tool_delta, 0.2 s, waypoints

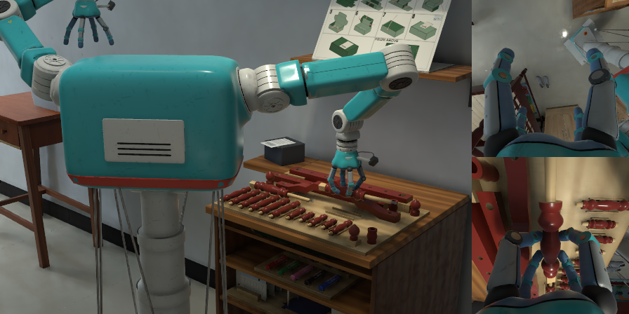R 322 654 1761, 3 100 0, -100 3 -8, 35, tips 0 -24 122, 24 0 123, 0 24 123, -24 0 123. L -463 242 2004, 0 100 0, 99 0 -11, 126, tips 0 73 123, 73 0 123, 0 -73 123, -73 0 123. Base. Camera 746, 0 30 95, 100 1 0

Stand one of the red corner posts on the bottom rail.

R504477491512502492485t500511495i481500492m500481491r519500491 L500500500 B500500500
